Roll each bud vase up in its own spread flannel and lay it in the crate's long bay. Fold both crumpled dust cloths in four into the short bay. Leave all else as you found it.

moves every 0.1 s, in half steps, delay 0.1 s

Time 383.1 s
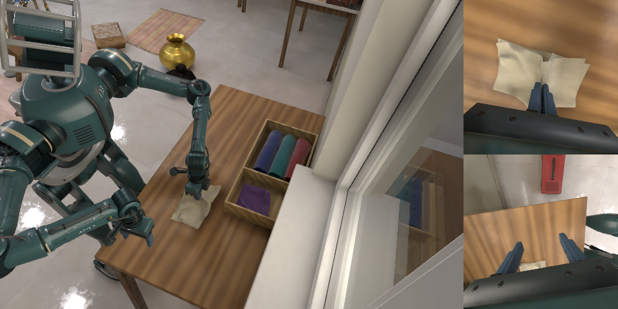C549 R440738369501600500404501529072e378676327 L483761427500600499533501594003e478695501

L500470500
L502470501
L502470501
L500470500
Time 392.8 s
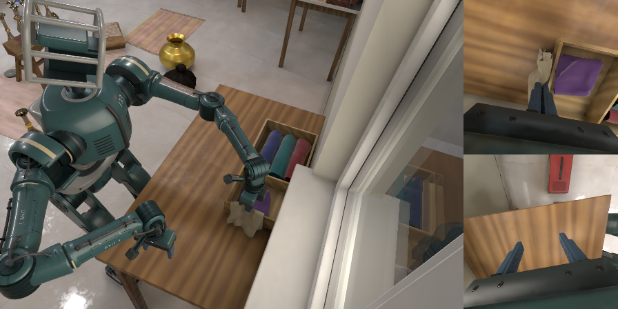C549 R457738361500600500405500530072e394678318 L529743406498600495538506592003e492687474

L509510521497500503500
L505506512498500501500
L503502505
hold
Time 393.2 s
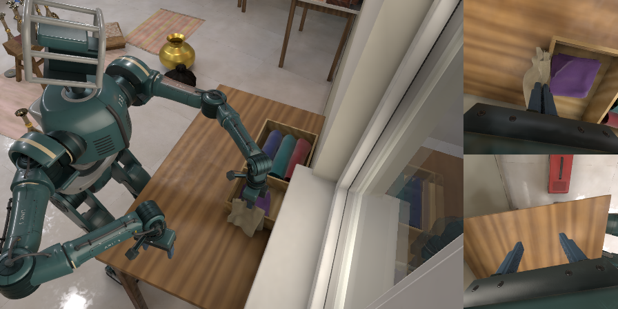C549 R457738361500600500405500530072e394678318 L531745410497600492538508592003e493688477

hold
hold
L504504509
L507508519498500501500
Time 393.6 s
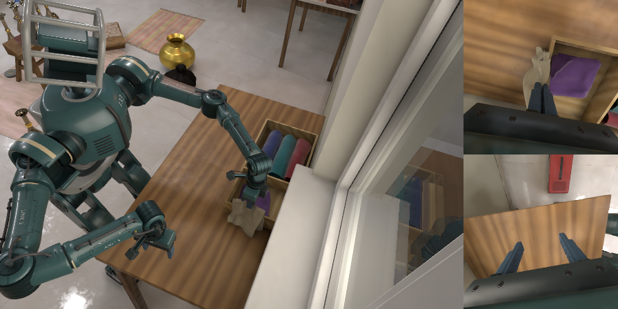C549 R457738361500600500405500530072e394678318 L531745410497600493538508592003e493688478

L510512523495500503500
L508512523495500503500
L509510521
L509508521498500501500
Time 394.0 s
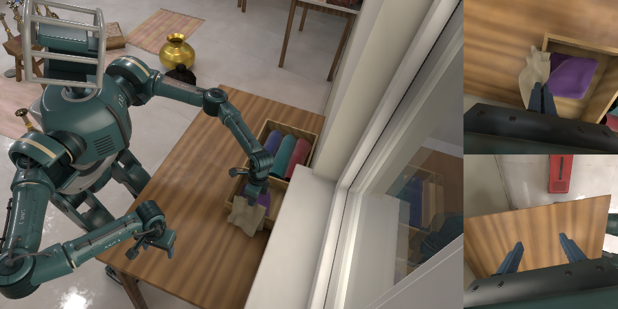C549 R457738361500600500405500530072e394678319 L533748415496599490537511592003e495690483

L509508521496500501500
L509510521
L507510519498500501500
L508508517
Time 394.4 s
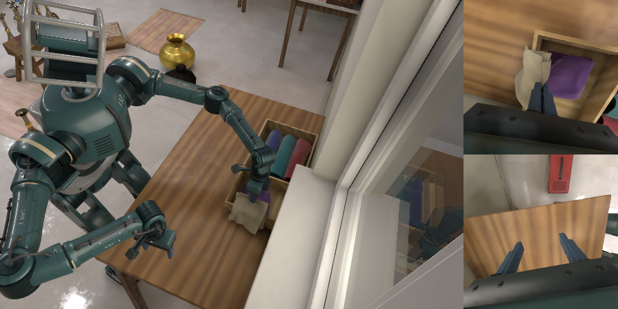C549 R457738361500600500405500530072e394678318 L535750419495599488537513592003e495692488

L509508519
L509508521498500501500
L507510519
L507508519498500501500
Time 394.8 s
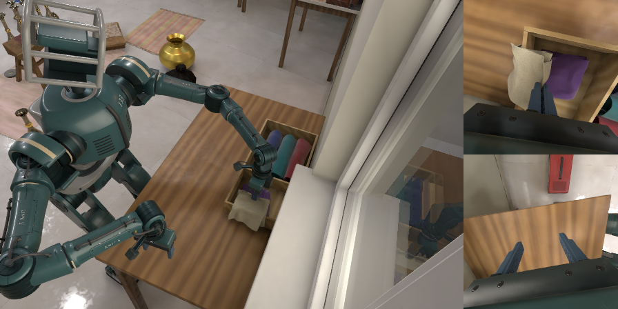C549 R457738361500600500405500530072e394678318 L536751423494599486537515592003e496693491

L507508519
L507508519498500499500
L507510519498500499500
L507510519498500501500
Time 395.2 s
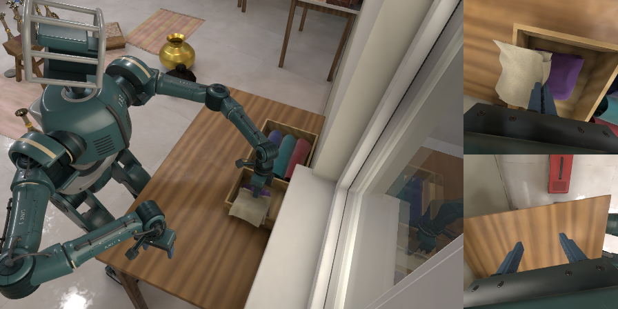C549 R457738361500600500405500530072e394678318 L538753427494599485537516591003e496694495

L506508516498500501500
L508508515498500501500
L507510514
L505510514
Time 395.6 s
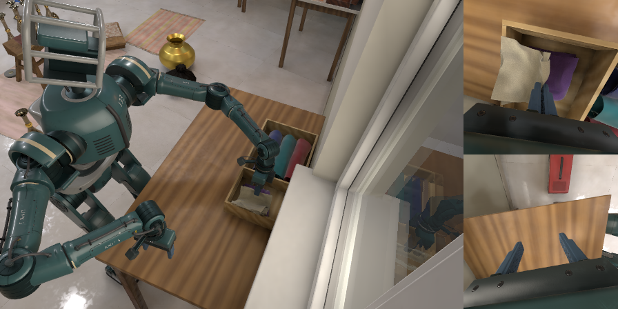C549 R457738361500600500405500530072e394678318 L540755431493598483537518591003e496695497

L505510514498500501500
L507508514
L507508514498500501500
L505508512
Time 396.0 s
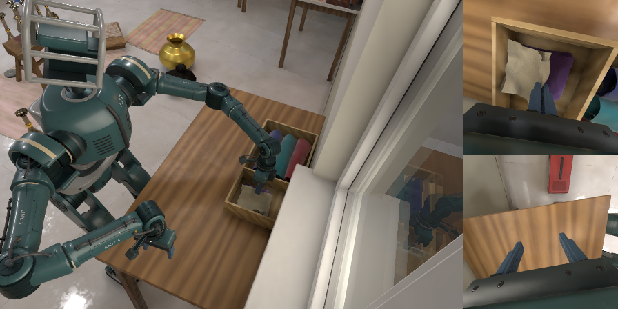C549 R457738361500600500405500530072e394678318 L540757433493598482537519591003e495696499

L505510512498500499500e499500510
L504508509498500499500e500498508
L502506507e501498504
L502504507
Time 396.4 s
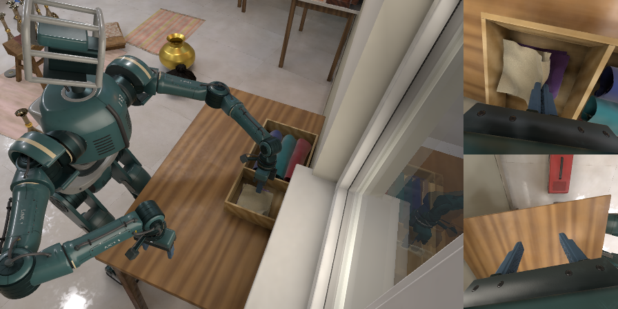C549 R457738361500600500405500530072e394677318 L542759436493598481537521591003e495697501

hold
hold
hold
hold
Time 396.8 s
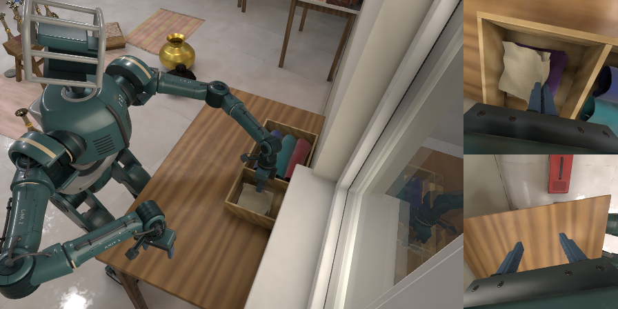C549 R457738361500600500405500530072e394677318 L542759437493598481537521591003e495697501

L500502500
hold
L501504504
L502506507
L504508509499500502500
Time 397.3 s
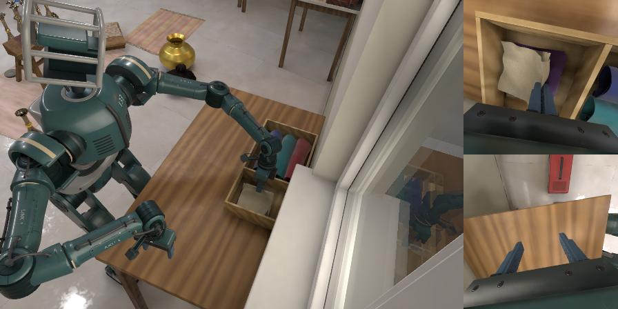C549 R457738361500600500405500530072e394677318 L542760437493598481537521591003e495697501

L504510509
L504510509
L504510509
L502510507
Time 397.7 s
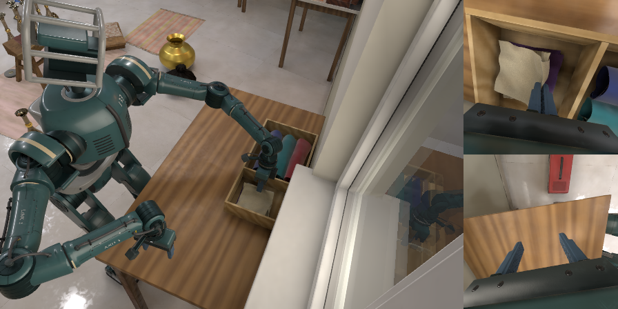C549 R457738361500600500405500530072e394677318 L543762439492598481537521591003e495698502

L501512504
L501512502
L501510502
L499508502
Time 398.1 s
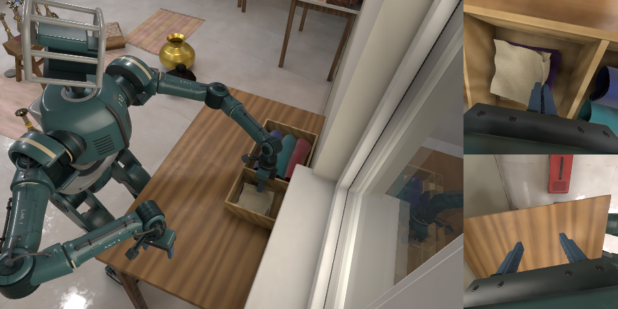C549 R457738361500600500405500530072e394677318 L543764440492598481537521591003e495699502

hold
hold
L502500501
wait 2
L500500500500500500515
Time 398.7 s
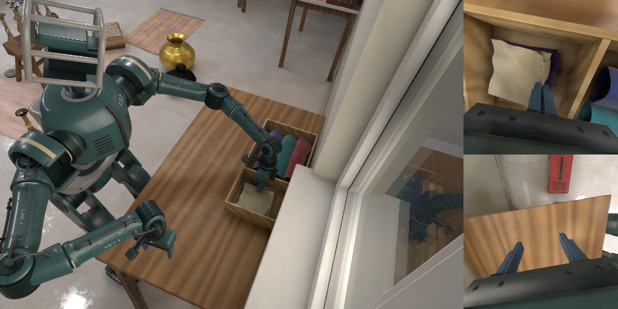C549 R457738361500600500405500530072e394677318 L543765440492598481537521591003e495699502

hold
hold
hold
hold
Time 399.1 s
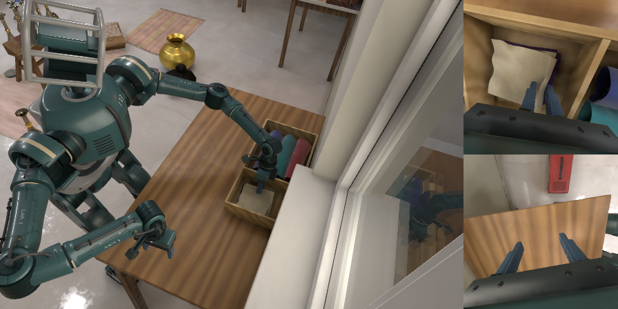C549 R457738361500600500405500530072e394677318 L543765440492598481537521591018e495699502

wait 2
L500498500
L499496502
L501494502502500499500
L503492505
L503490505502500499500
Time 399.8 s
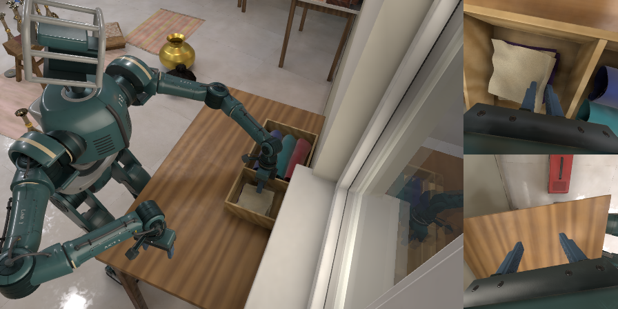C549 R457738361500600500405500530072e394677318 L544764441492598482537520591018e495699502

L502486507502500499500
L502484509505500497500
L504482509505500497500
L504480509
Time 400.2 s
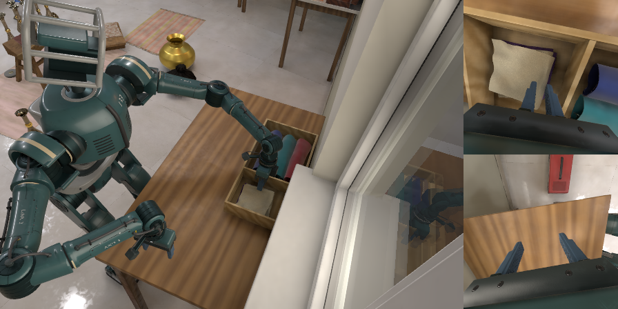C549 R457738361500600500405500530072e394677318 L544761443494599485537517591018e495697503

L502476509502500499500
L500470508504500499500
L497464510
L495458509
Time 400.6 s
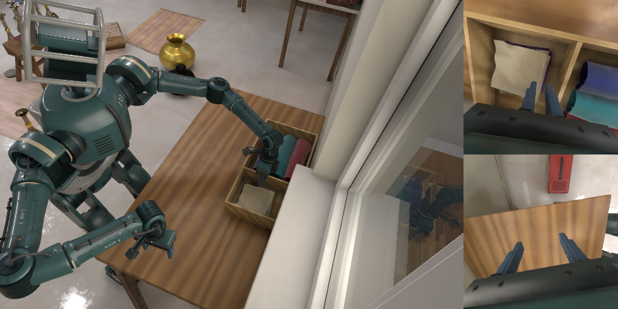C549 R457738361500600500405500530072e394677318 L544754445495599487537514592018e496694505

L493458511
L492460508
L492462508
L493472504e502482509
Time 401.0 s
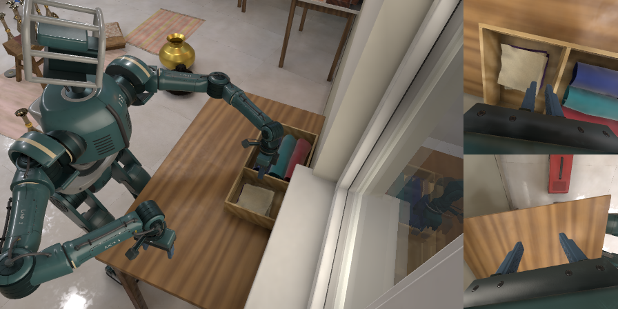C549 R457738361500600500405500530072e394677318 L542746447495599487537514592018e496690509

L495482503
hold
hold
hold
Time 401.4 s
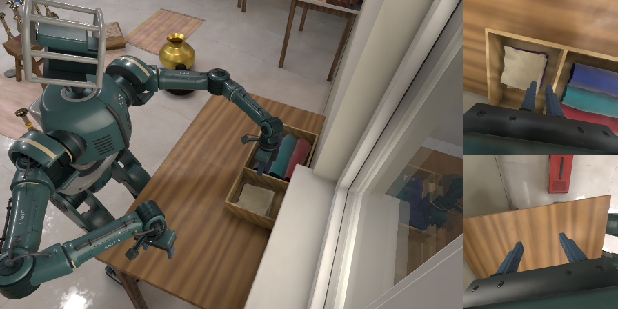C549 R457738361500600500405500530072e394677319 L542743447495599487537514592018e496689510

L494494507502500499540
L488486515502500499540
L477474531502500499540
L468468543502500499540
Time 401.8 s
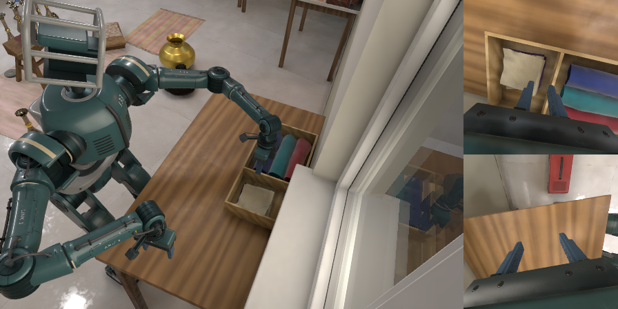C549 R457738361500600500405500530072e394677318 L540741449495599488537513592032e496688512

L461466554503500497535
L457470561503500497500
L451476567501500496500
L448484571501500496500e463488583
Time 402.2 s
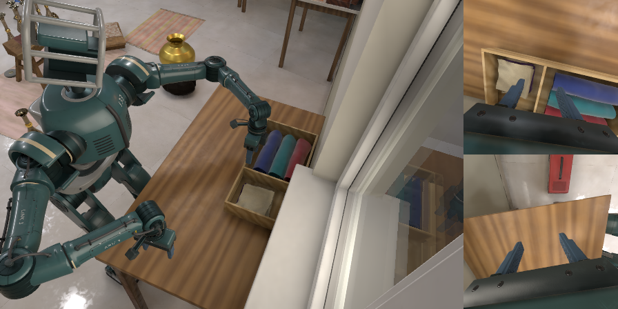C549 R457738361500600500405500530072e394677318 L529734463499599490538510592072e490685531

L447490573501500496500e457490582
L449492573499500498500e451490580
L449492573499500498500e447494575
L450492571499500496500
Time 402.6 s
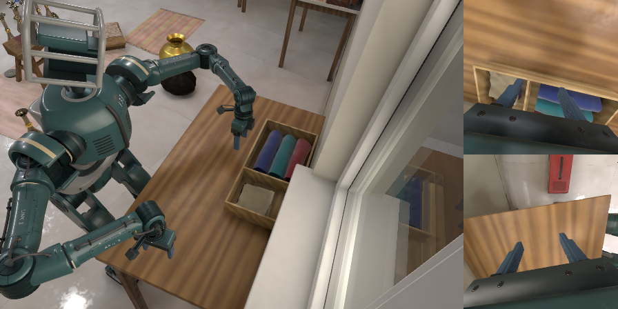C549 R457738361500600500405500530072e394678318 L518732478502599489538509592072e480683548

L453494566
L460494555499500498500
L470496542
L481498526501502498500
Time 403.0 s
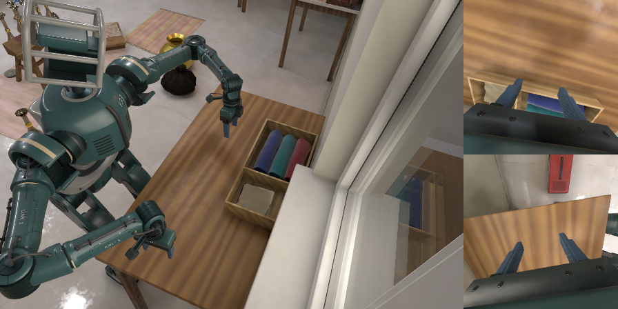C549 R457738361500600500405500530072e394678318 L509731490505599488538509592072e468683560

L491500512
hold
hold
hold
